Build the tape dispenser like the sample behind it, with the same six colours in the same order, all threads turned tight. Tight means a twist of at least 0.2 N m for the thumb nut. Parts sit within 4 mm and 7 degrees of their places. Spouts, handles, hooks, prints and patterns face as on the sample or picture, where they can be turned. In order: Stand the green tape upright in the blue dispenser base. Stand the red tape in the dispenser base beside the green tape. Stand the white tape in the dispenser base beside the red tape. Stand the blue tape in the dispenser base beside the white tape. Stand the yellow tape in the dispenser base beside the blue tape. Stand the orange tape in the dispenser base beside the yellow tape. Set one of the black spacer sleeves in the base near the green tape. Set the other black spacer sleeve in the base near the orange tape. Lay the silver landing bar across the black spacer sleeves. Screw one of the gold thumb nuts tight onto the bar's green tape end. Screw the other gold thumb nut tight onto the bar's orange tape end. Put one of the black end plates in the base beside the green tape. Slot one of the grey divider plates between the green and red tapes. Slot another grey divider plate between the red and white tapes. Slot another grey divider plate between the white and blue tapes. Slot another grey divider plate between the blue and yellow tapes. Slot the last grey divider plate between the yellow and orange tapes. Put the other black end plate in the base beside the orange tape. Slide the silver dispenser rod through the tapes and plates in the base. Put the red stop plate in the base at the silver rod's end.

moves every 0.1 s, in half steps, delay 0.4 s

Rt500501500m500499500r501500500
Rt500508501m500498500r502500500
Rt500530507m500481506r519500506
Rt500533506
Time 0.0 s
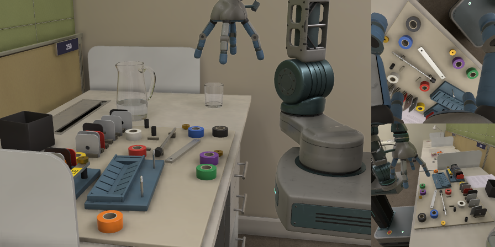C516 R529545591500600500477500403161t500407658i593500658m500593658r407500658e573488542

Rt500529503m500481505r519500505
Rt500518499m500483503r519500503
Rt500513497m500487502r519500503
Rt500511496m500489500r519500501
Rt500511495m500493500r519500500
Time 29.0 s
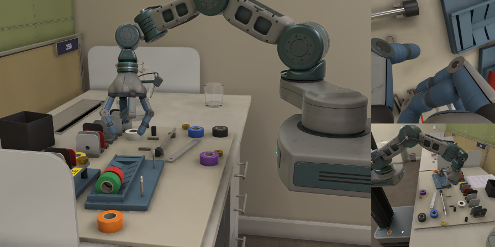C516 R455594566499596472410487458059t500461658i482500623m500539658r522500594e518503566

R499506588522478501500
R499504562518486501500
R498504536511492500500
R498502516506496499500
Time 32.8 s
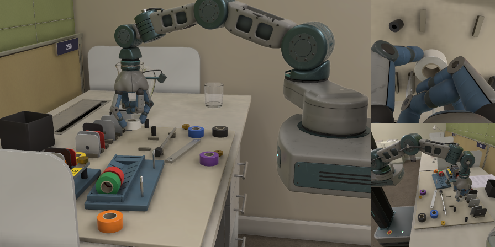C516 R455596592500600492421495439047t500467658i482500623m500533658r522500594e518511570

R503498396472528495500e492486492
R503498396471526493500e487486490
R500498395471526493500e488488488
R500500395472526490500
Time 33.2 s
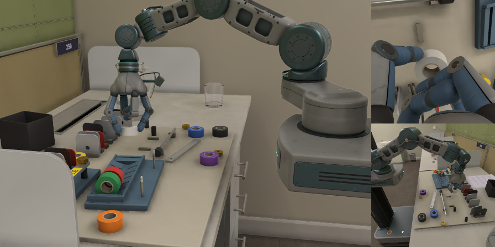C516 R455595572499597477411488455047t500467658i482500623m500533658r522500594e518506568

R503498396472526490500
R502498394471524489500
R500498395473524488500
R501498397473522488500
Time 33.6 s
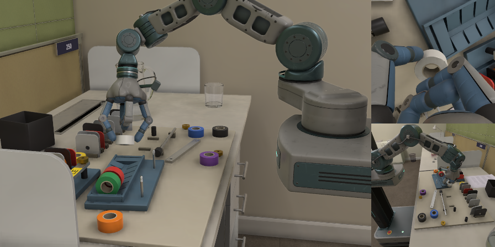C516 R455595550497591459404486476047t500467658i482500623m500533658r522500594e517503565

R502498405475520487500
R502500420477518488500
R499500444483512492500
R500500465489508496500e498510495
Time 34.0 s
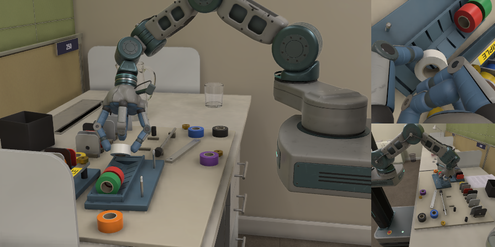C516 R456594528496582443400492496047t500467658i482500623m500533658r522500594e513501561

R501498482
hold
hold
hold
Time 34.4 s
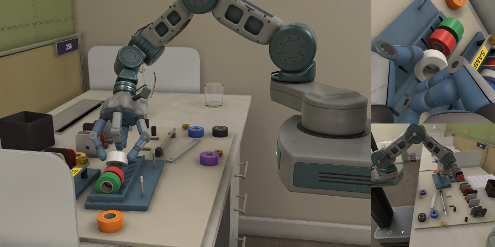C516 R456594513495574433400500507047t500467658i482500623m500533658r522500594e510502557

R500516500
R500532500498500501500
R498532501
R499522503
R501510508
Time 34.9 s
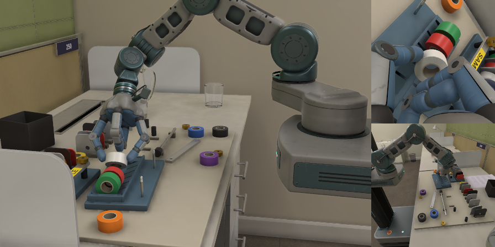C516 R456594511494573432400500508047t500467658i482500623m500533658r522500594e510503557

R503504516
R503504523
R501508522
R502510519
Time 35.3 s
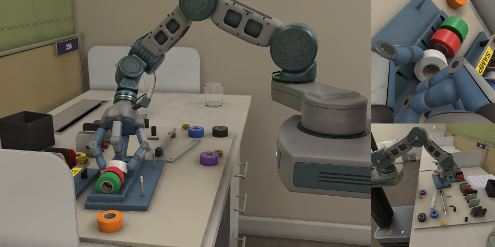C516 R456599511494573432400500508047t500467658i482500623m500533658r522500594e508506557

R501510517
R501508513
hold
hold
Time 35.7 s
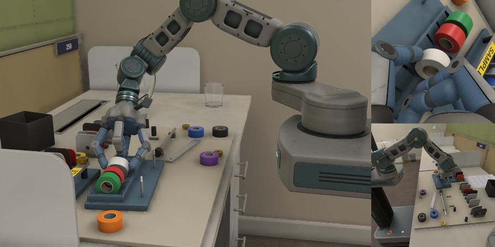C516 R456600515494573432400500508047t500467657i482500623m500533658r522500594e508507559

R500492500
R501484497
R498482481
R497488464
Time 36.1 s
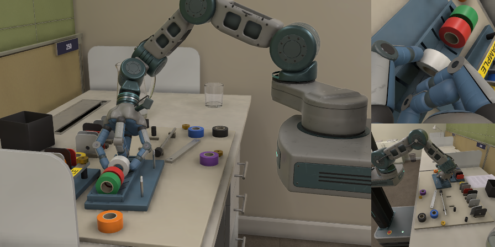C516 R457601518494573432400500508047t500467657i482500623m500533658r522500594e508508561

R495496454
R497504458
R498512475
R500518489
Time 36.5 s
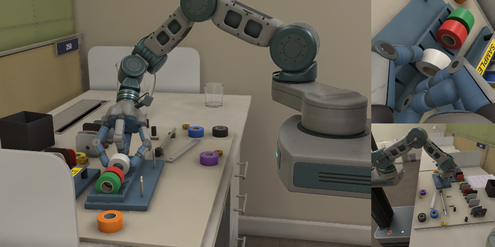C516 R457599516494573432400500508047t500467657i482500623m500533658r522500594e509506560

R499514498
hold
hold
hold
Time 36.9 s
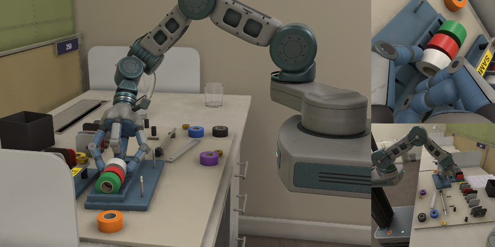C516 R456600508494573432400500508047t500467657i482500623m500533658r522500594e507505555

Rt500489500m500508500
Rt500483499m500510500
Rt500484499m500510500
Rt500498500m500504500
Rt500507501m500499500
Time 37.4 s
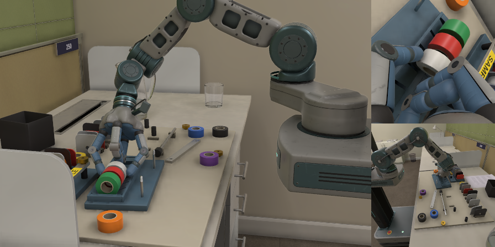C516 R456601508494573432400500508047t500467657i482500623m500533658r522500594e506506555

Rt500509501m500497500
Rt500506500
hold
hold
